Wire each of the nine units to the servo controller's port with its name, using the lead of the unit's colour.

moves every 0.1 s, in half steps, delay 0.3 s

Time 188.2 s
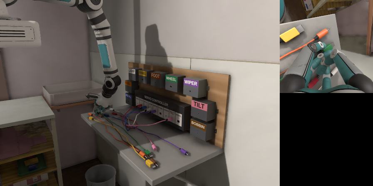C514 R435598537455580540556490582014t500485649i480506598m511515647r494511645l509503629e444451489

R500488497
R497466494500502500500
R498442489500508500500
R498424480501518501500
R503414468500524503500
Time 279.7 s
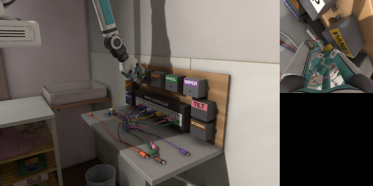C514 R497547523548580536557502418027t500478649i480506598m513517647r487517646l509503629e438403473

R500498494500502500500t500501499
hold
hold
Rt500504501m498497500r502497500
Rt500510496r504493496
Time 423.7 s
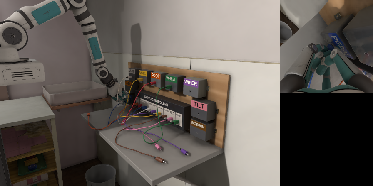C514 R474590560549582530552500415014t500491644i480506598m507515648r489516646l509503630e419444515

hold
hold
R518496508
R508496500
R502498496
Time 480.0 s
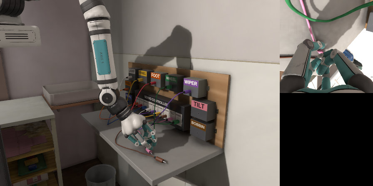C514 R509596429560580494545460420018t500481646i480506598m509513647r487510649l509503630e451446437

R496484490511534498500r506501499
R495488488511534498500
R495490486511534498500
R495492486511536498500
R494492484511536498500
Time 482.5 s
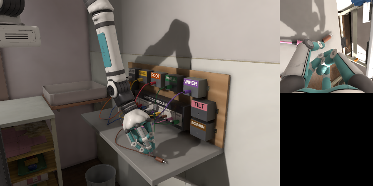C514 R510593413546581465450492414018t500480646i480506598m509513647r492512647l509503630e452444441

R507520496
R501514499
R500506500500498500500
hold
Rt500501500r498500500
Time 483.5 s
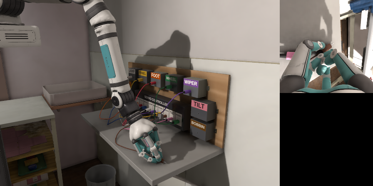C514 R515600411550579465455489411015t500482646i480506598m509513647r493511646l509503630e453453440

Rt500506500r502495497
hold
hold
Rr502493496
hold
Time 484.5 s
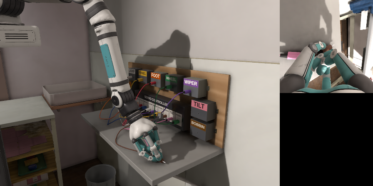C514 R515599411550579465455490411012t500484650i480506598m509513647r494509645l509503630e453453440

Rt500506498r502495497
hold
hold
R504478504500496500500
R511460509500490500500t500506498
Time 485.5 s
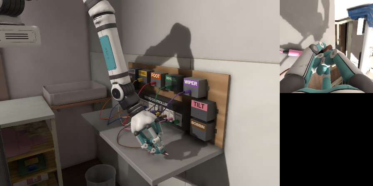C514 R517591413554579470465489407012t500485651i480506598m509513647r494510645l509503630e452446439

R522466512497462500500
R526470514497462500500
R529474514499462499500
R532480517499462499500
R534488520499462501500
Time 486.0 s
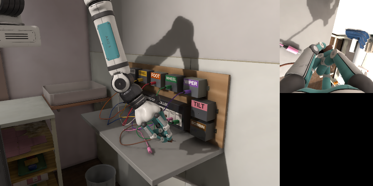C514 R524581417561579491503486401012t500485651i480506598m509513647r494510645l509503630e449437434

R536496521499462501500
R533502521497462500500
R532508523499462499500
R530510524499462499500
R527512524497462500500
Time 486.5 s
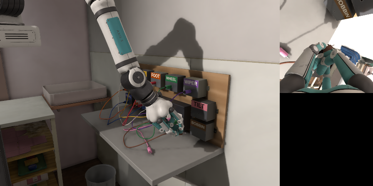C514 R534579421560579509533485407012t500485651i480506598m509513647r494510645l509503630e449439432

R527514524497462500500
R526518525497462500500
R526520525497462500500
R523520525500464500500
R520518522500470500500
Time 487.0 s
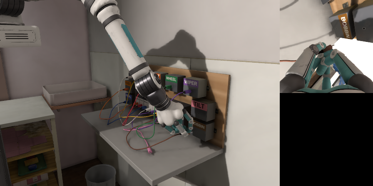C514 R543583429553580529566483427012t500485651i480506598m509513647r494510645l509503630e450453431

R515514519499482499500
R509510516
R502504509
hold
R497498500
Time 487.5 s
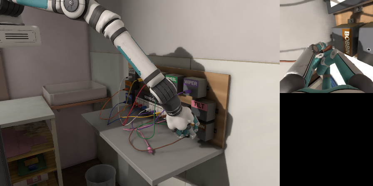C514 R548589434546580539580482443012t500485651i480506598m509513647r494510645l509503630e450468433

hold
hold
hold
R497496503
R496496504 B500499500
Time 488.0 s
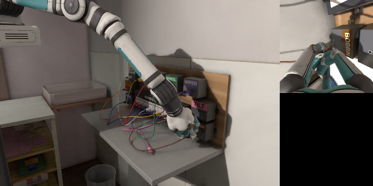C514 R549589435546580539580482443012t500485651i480506598m509513647r494510645l509503630e449468433

B500498500
R494498505 B500497500
R493498507 B500496500
R491496508 B500495500
R492496510 B500495500
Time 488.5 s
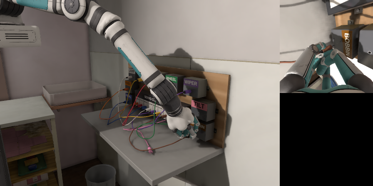C514 R549589435546580539580482443012t500485651i480506598m509513647r494510645l509503630e450468433

R491498511 B500494500
R490498512 B500493500
R490496512 B500492500
R490496512 B500492500
R487496515 B500491500
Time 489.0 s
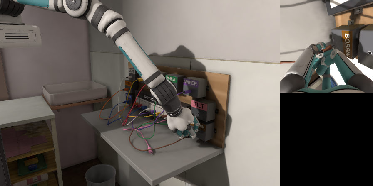C514 R548589435546580539580482443012t500485651i480506598m509513647r494510645l509503630e452465431

R486498518 B500491500
R485498519 B500490500
R485496519 B500489500
R485496519 B500488500
R484498520 B500488500
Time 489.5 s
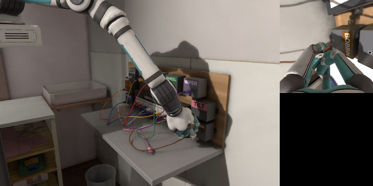C514 R548589435546580539580482443012t500485651i480506598m509513647r494510645l509503630e456461429

R483498523 B500488500
R483496523 B500487500
R482498525 B500486500
R482498525 B500485500
R482498525 B500485500
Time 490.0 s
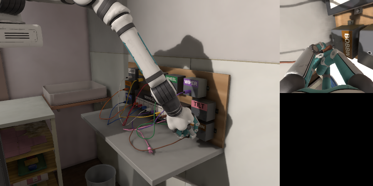C514 R548589435546580539580482443012t500485651i480506598m509513647r494510645l509503630e460457426

R482496525 B500485500
R479498527 B500485500
R479498527 B500484500
R479498527 B500484499
R479496527 B500484499
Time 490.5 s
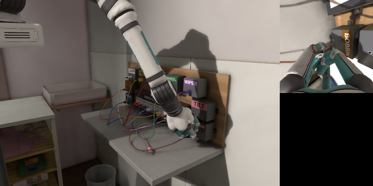C514 R549589435546580539580482443012t500485651i480506598m509513647r494510645l509503630e464454423

R479498530 B500483500
R479498530 B500483501
R479498527 B500483500
R477496529 B500483500
R479496530 B500482500
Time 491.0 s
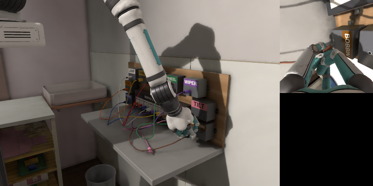C514 R548589435546580539580482443012t500485651i480506598m509513647r494510645l509503630e471449419

R479498530 B500482500
R479498530 B500482499
R477498529 B500483500
R477498529 B500483500
R477498532 B500483500
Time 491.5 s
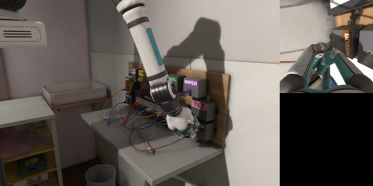C514 R548589435546580539580482443012t500485651i480506598m509513647r494510645l509503630e475447416

R479496530 B500482500
R479498527 B501482500
R479498527 B501483500
R480500529 B500484500
R480498529 B499484500
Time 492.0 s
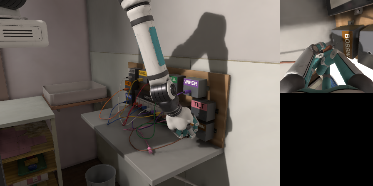C514 R548589435546580539580482442012t500485651i480506598m509513647r494510645l509503630e482444412

R479496527 B500483500
R480496526 B500484500
R480498526 B500484500
R482498525 B500485500
R482498525 B500485500
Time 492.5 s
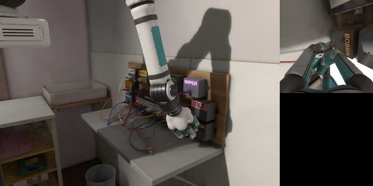C514 R548589435546580539580482442012t500485651i480506598m509513647r494510645l509503630e486442410

R482498525 B500486500
R483498523 B500486500
R482498522 B500487500
R484498520 B500487500
R485498519 B500488500
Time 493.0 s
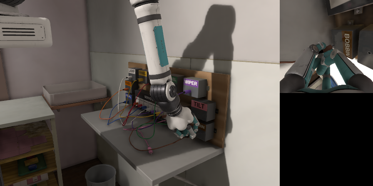C514 R548589435546580539580482442012t500485651i480506598m509513647r494510645l509503630e490441409

R485498519 B500488500
R485498519 B500489500
R488498516 B500490500
R488498516 B500490500
R489498515 B500491500
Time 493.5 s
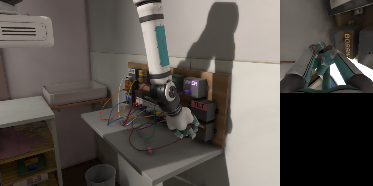C514 R548589435546580539580482442012t500485651i480506598m509513647r494510645l509503630e493440407

R490498512 B500492500
R488498511 B500493499
R490498512 B500493500
R492498510 B500494500
R494498508 B500494500
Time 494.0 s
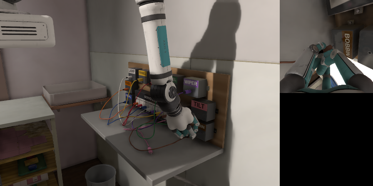C514 R548589435546580539580482442012t500485651i480506598m509513647r494510645l509503630e495440407

R493498507 B500495500
R494498505 B500496500
R496498504 B500497500
hold
R496498501 B500499500
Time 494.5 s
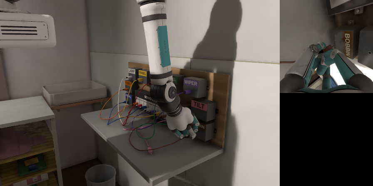C514 R548589435546580539580482442012t500485651i480506598m509513647r494510645l509503630e496440406

hold
hold
hold
R501498499
R503496497
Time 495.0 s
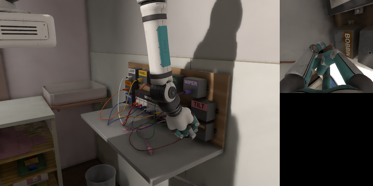C514 R548589435546580539580482442012t500485651i480506598m509513647r494510645l509503630e497439406

hold
hold
hold
hold
hold
R501500499
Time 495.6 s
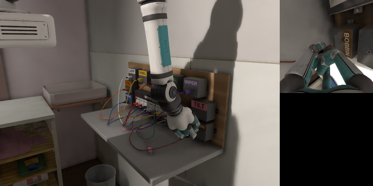C514 R549589435546580539580482442012t500485651i480506598m509513647r494510645l509503630e497439406

hold
R499498499
hold
hold
R504496502510496508500
R508496503519492515500
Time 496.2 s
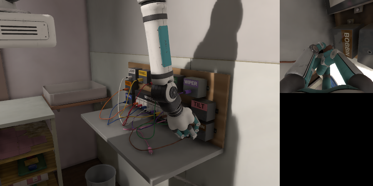C514 R549589435546580539580482442012t500485651i480506598m509513647r494510645l509503630e497440406

R508496500523490519500
R506498500520492519500
R506500500512496513500
R506502500504498504500
R504502502
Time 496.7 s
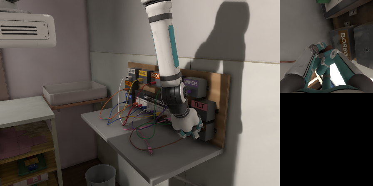C514 R551588436534578553584500446012t500485651i480506598m509513647r494510645l509503630e498442399

R503502500501498499500
R503500500503496494500
R503498500505494493500
R504496504501500499500
R505496506496506504500
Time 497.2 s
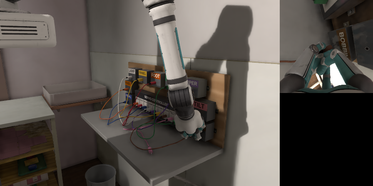C514 R552589436532577556585502448012t500485651i480506598m509513647r494510645l509503630e498445398

hold
hold
hold
R506496503
R508498506501500501500
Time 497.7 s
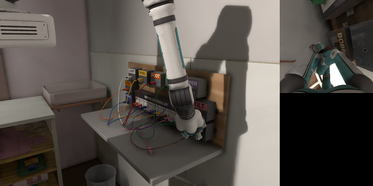C514 R553589437532577555585503447012t500485651i480506598m509513647r494509644l509503630e498444399

R510498508
R511498506
hold
Rt500507498m503503501r504497497
Rm506505503
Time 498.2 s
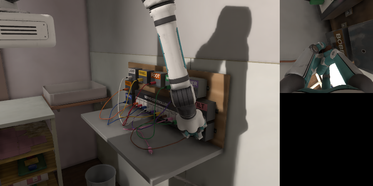C514 R554589437531578555585504447011t500484651i480506598m508512646r492508644l509503630e498445399

Rt500507498m507506503
R507498505t500494501m504502500r498503500
Rt500493501m504502500r498503500
Rt500493501m504502500r498504500
Rt500493501m505502500r498504500
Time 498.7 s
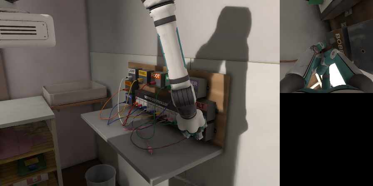C514 R554589438531577555585504447011t500484652i480506598m507511645r492508644l509503630e498445399

Rt500493501m505501500r498504500
Rt500493501m506501500r498503500
Rt500496500m507502502r498503500
Rt500499499m509503503r497504500
Rt500502499m510503504
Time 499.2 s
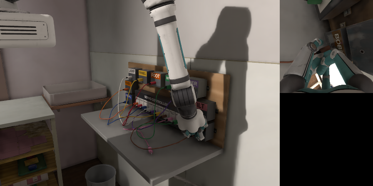C514 R555589438532577555584503447020t500473653i480506598m505509641r489513644l510502628e498445399

Rt500505498
hold
Rt500503499m510504504
Rt500500501
R503498503499502499500t500499501m509504504
